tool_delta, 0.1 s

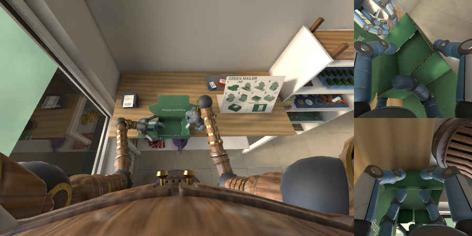R 114 890 424, -13 99 2, -70 -7 -71, 53, tips 0 -36 179, 36 0 179, -1 36 179, -36 1 179. L -113 937 406, 94 34 1, 1 0 -100, 159, tips 0 71 179, 60 0 178, 0 -108 180, 26 0 113. Base. Head -1 62. Camera 1836, 0 88 47, 100 0 0

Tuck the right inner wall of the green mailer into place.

R501500509488487499498i501499500m502498500r487502504 L500500501500500500484t500497500i500500500m503501500r500500500 B500500500 E501500
